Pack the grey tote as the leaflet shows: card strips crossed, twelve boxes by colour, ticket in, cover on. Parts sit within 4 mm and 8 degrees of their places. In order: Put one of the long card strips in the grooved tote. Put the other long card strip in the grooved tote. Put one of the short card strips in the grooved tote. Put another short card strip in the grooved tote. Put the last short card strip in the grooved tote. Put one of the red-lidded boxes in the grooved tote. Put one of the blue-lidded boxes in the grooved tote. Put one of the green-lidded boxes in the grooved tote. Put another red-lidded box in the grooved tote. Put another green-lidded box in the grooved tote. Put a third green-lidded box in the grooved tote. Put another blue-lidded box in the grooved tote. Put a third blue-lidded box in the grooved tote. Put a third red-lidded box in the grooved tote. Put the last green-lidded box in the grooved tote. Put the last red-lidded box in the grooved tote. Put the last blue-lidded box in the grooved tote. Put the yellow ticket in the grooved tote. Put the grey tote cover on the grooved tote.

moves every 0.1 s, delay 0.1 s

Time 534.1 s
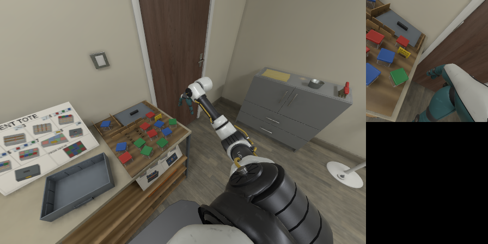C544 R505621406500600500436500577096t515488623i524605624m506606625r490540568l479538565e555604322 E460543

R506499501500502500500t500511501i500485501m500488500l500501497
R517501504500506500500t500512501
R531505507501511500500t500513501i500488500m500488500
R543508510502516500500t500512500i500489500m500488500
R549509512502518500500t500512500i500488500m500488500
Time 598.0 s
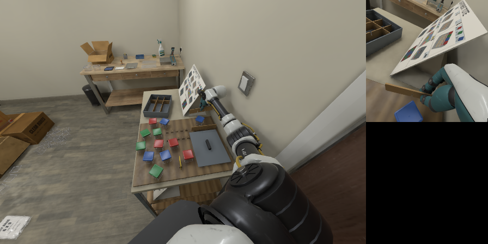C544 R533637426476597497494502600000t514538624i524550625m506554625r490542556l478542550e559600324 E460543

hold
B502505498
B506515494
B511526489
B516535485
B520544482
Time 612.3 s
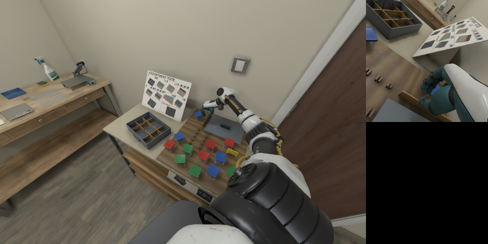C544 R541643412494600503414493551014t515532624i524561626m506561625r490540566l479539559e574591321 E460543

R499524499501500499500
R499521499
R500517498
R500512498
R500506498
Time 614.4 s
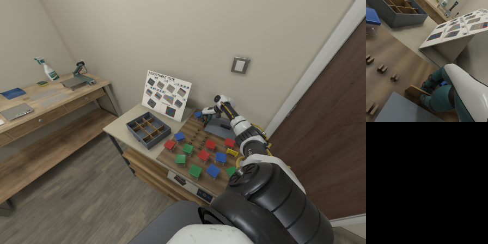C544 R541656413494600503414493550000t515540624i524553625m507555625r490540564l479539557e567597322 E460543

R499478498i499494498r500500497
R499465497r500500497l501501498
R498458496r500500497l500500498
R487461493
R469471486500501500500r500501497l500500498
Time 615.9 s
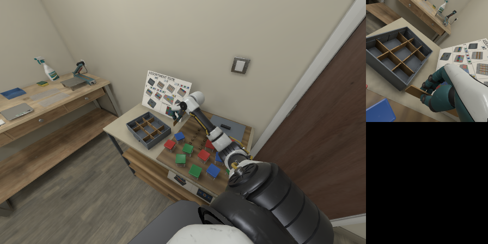C544 R487635394494600504418493557000t514539624i524552625m506554625r490542556l478542551e552613315 E460543

R446499487500503500500
R445500488501504500500
R445500490501504500500
R444501491500504500500
R444501493500504500500
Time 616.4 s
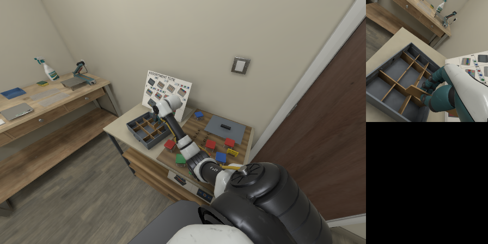C544 R458635389494600504422493563000t514539624i524552625m506554625r490542556l478542551e518621309 E460543

R445502494501505500500
R451502496501505500500
R461502497
R476501499501502500500
R490500499
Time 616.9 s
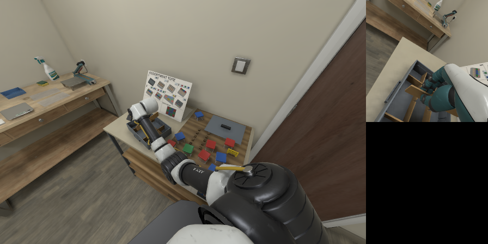C544 R434637387495600504427493568000t514539624i524552625m506554625r490542556l478542551e494615304 E460543

hold
hold
R500498498
hold
R500499499
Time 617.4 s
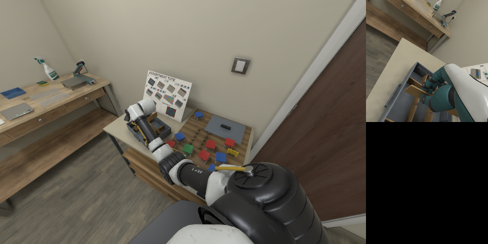C544 R432638387495600505428493569000t514539624i524552625m506554625r490542556l478542551e492614303 E460543

hold
hold
hold
R499499498501503499500
R499501498503505498500
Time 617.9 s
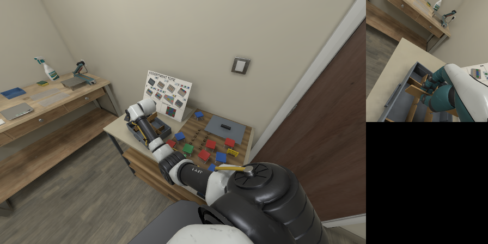C544 R433638387495600505428493569000t514539624i524552625m506554625r490542556l478542551e492614303 E460543

R498505498504506497500
R499507498504506497500
R499509498
R500510498501502500500
R500508498
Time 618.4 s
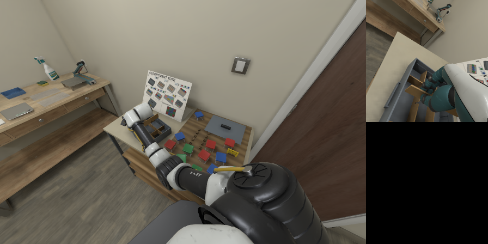C544 R432642387499599510434492575000t514539624i524552625m506554625r490542556l478542551e490615300 E460543

R499507497
R499504498498500501500
R500502499497500503500
R501501501497500503500i498494497r500501500
R502504501497500503500
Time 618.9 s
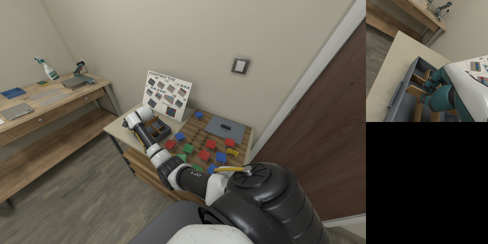C544 R432646387496600508435492575000t514539624i524552625m506554625r490542556l478542551e491616299 E460543

R501509500
R500512498
R500508498
hold
hold
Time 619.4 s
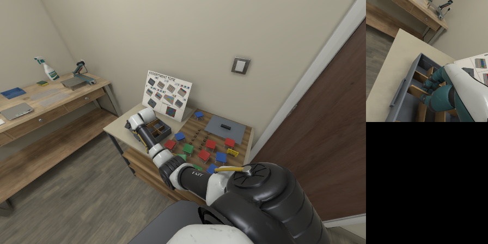C544 R432650387494600505435492575000t514539624i523552625m506554625r490543556l478542551e492616300 E460543

hold
R500503499
R500507499
R500510498
R500510498
R499509499
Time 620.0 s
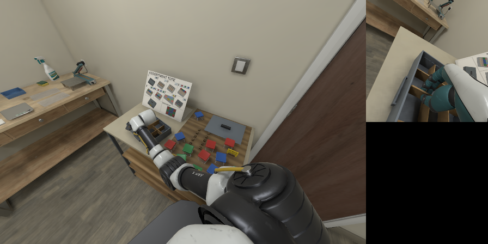C544 R433654387495600505435492575000t514539624i523552625m506554625r490543556l478542551e493617300 E460543

R499507499
R500503499
hold
hold
hold
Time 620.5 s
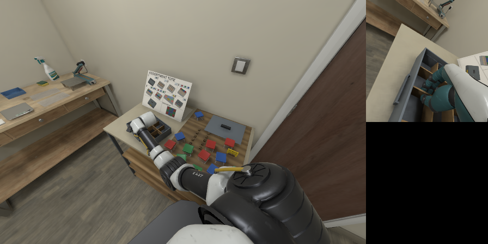C544 R432657387494600505435492575000t514539624i523552625m506554625r490543556l478542551e493617300 E460543

hold
Rt501507498i499496499m500497499
Rt500502500i500499500m500499500
Rt500499500i500501500m500501500
Rt500497500i500503500m500503500
Rt500495500i500507500m500506500
Rt501482500i500519500m500518500r500498504l500499501
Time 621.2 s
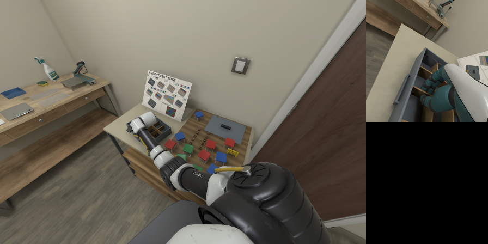C544 R432657387494600505435492575004t514537624i523555625m506557625r490543556l478542551e493617300 E460543

Rt501472500i500524500m500525500r500499504l501498505
Rt501475500i500526500m500524500r500500505l500499504
Rm500519500r500499505l500499503
Rm500513500r500499505l500500502
Rm500508499r500499503
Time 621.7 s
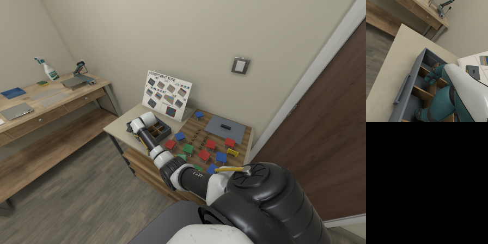C544 R432657387494600505435492575066t515507625i523587626m506588625r490541563l478540555e493617300 E460543

Rr500500502l501500502
hold
Rm500501500l500500502
Rl500500502
Rm500499501
R500496499m500498501
R500487499
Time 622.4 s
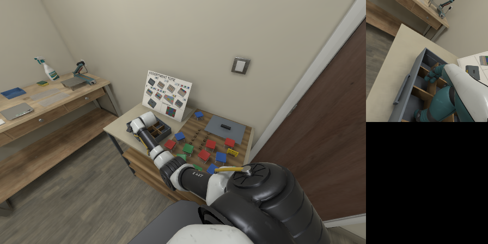C544 R432657387494600506435492575069t515506625i523588625m506592625r490541566l479539559e493617300 E460543

R500475499m500498500
R500463498m500498500
R504460494500497500500m500498500
R514467485500491499500
R524480477499485498500
